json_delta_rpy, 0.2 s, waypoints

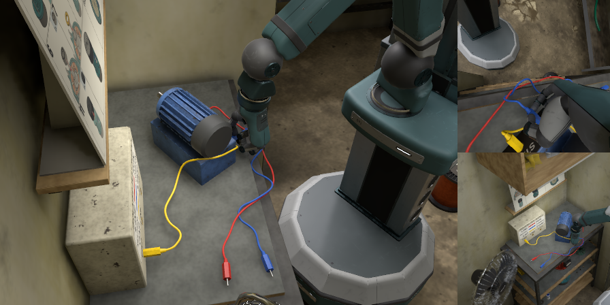R 472 -141 39, 21 -63 -75, -2 77 -64, 2, tips 18 34 108, 19 56 109, 7 45 62. Base. Camera 948 383 781, -44 -50 -74, -75 66 0

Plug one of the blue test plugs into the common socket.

{"arm": {"position": {"x": 6.6, "y": 2.0, "z": 3.1}, "rotation": {"roll": 0.1, "pitch": -0.5, "yaw": 0.5}, "grip": 0.00, "thumb": {"thumb_x": 1.7, "thumb_y": 21.7, "thumb_z": -16.5}, "index": {"index_x": 5.9, "index_y": -25.5, "index_z": -24.0}, "middle": {"middle_x": 0.0, "middle_y": 0.5, "middle_z": -0.4}}, "base": {"forward": -0.1, "left": 0.0, "turn_left": 0.0}}
